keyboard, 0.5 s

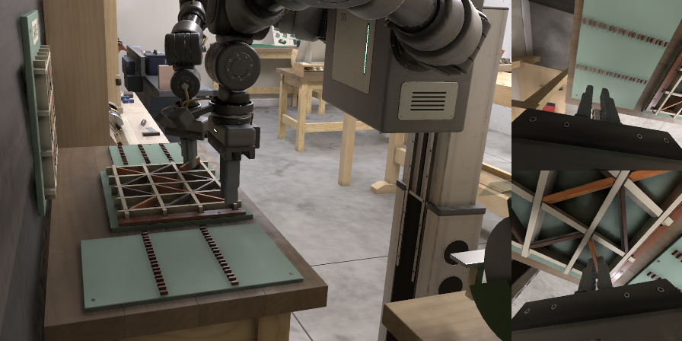R -154 401 1314, 4 100 7, -90 0 44, 6. L -33 302 825, 0 100 0, -33 0 95, 15. Camera 437, 1 30 95, 100 -4 0

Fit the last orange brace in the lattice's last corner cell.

R> d1 f13 w2 k4 j2 x6
